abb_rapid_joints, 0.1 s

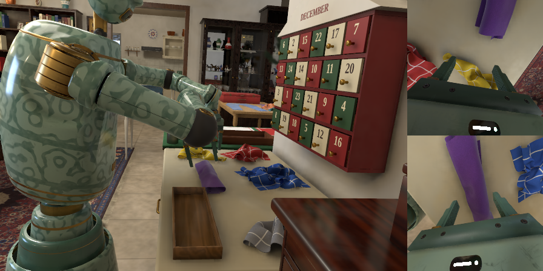R joints 82 2 -84 101 96 -124 46, 466 61 815, 26 0 -96, 96 1 26, 78. L joints 98 53 -96 111 112 -97 -2, 504 243 818, 0 -1 -100, -100 1 0, 84. Torso joints 224. Base. Camera 342 -908 1118, 12 97 -21, 99 -11 6
T_ROB_R: MoveAbsJ [82.0,2.5,-84.5,100.8,96.4,-123.7,46.1], vmax, fine, tool0;
T_ROB_R: g_MoveTo 78.2;
T_ROB_L: MoveAbsJ [97.7,52.9,-95.7,110.9,111.7,-96.5,-2.5], vmax, fine, tool0;
T_ROB_L: g_MoveTo 83.9;
Set_torso [224.2];
Set_base [0.0,0.0,0.0];

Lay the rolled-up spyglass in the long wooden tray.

T_ROB_R: MoveAbsJ [80.6,2.5,-84.4,99.6,94.1,-122.6,43.9], vmax, fine, tool0;
Set_base [0.0,-0.1,0.0];
